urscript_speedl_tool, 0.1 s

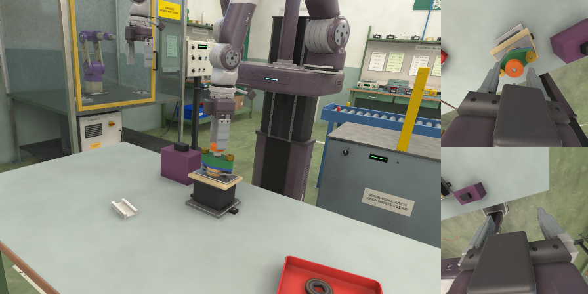R -291 69 1116, 0 100 1, -77 -1 63, 94. L 12 243 781, -1 100 0, -27 0 96, 57. Base. Camera 438, 2 31 95, 100 -7 0

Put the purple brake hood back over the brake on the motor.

speedl(in_tool([-0.003, -0.004, -0.002, 0.00, 0.00, 0.00]), a=5) # right
rq_move(0) # right
speedl(in_tool([0.038, 0.120, -0.042, 0.02, 0.00, -0.38]), a=5) # left
rq_move(100) # left
set_base([0.000, 0.000, 0.00])
